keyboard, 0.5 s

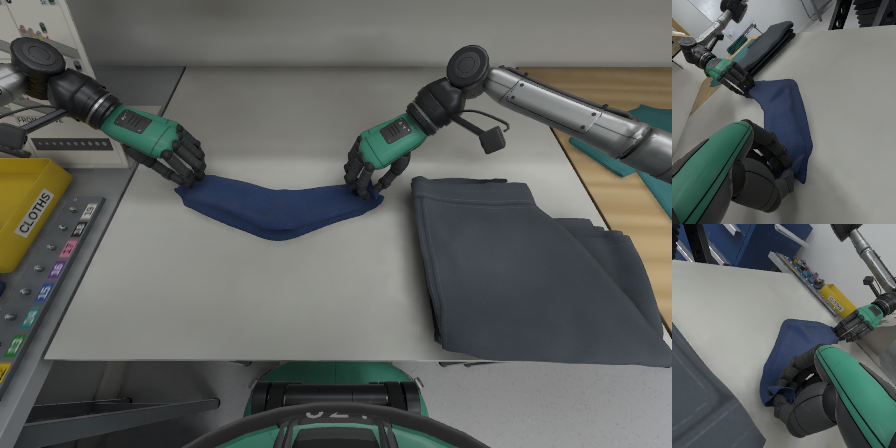R 67 395 302, -12 99 -5, -93 -13 -34, 6, tips 16 42 120, 21 61 123, 4 64 124, -12 65 122, -28 66 109. L -286 395 325, 11 99 -4, -97 12 20, 5, tips 16 -43 119, 21 -61 123, 4 -65 123, -12 -65 122, -28 -67 109. Base. Head 0 48. Camera 1210, 0 86 50, 100 0 0

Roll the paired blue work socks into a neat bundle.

R> z27 thumb -2 -27 8 index 0 13 4 middle 0 6 2 ring 0 3 0 little 0 3 0 L> z7 thumb -2 15 6 index 0 -6 2 middle 0 0 1 ring 0 4 0 little 0 4 0
